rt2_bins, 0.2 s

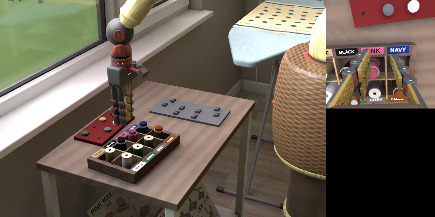R 614 285 842, -1 0 -100, -10 -100 1, 37. Camera -85 1468 1541, 39 -81 -44, -90 -43 -1

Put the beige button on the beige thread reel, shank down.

0 160 109 127 128 128 128 184
